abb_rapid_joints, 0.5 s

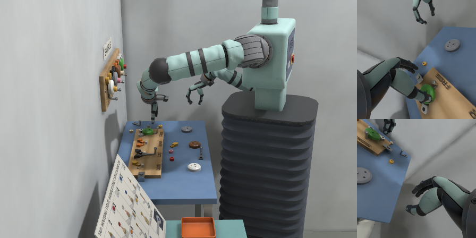R joints -4 13 -15 128 32 -102 50, 361 -197 936, 0 0 -100, 100 0 0, 31, tips 12 17 104, 20 61 105, 5 61 105. L joints 72 42 -92 85 105 -32 -15, 475 56 933, 0 0 -100, -30 95 0, 70, tips 13 2 104, 20 -81 106, 5 -80 106. Torso joints 372. Base. Camera -243 1709 1639, 32 -87 -37, -94 -34 -1
T_ROB_R: MoveAbsJ [-4.0,12.8,-14.7,128.4,31.8,-101.8,49.9], vmax, fine, tool0;
T_ROB_R: g_MoveTo 31.0;
T_ROB_R: Set_thumb [12.3,17.4,104.1];
T_ROB_R: Set_index [19.8,60.9,105.4];
T_ROB_R: Set_middle [5.4,61.1,105.2];
T_ROB_L: MoveAbsJ [72.1,41.7,-92.5,85.2,105.4,-32.3,-15.5], vmax, fine, tool0;
T_ROB_L: g_MoveTo 70.3;
T_ROB_L: Set_thumb [12.8,2.1,104.5];
T_ROB_L: Set_index [20.0,-81.3,105.8];
T_ROB_L: Set_middle [5.0,-80.3,105.7];
Set_torso [371.5];
Set_base [0.0,0.0,0.0];

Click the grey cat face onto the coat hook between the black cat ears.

T_ROB_R: MoveAbsJ [-4.0,12.8,-14.7,128.5,31.8,-101.7,49.9], vmax, fine, tool0;
T_ROB_R: Set_thumb [12.3,16.9,104.5];
T_ROB_R: Set_index [19.8,61.1,105.4];
T_ROB_R: Set_middle [5.4,61.4,105.2];
T_ROB_L: MoveAbsJ [67.8,29.8,-84.0,81.1,123.2,-56.9,-48.0], vmax, fine, tool0;
T_ROB_L: g_MoveTo 73.1;
T_ROB_L: Set_thumb [12.9,3.7,104.4];
T_ROB_L: Set_index [19.9,-82.3,105.7];
T_ROB_L: Set_middle [4.9,-82.0,105.6];
Set_base [0.2,-0.1,0.0];
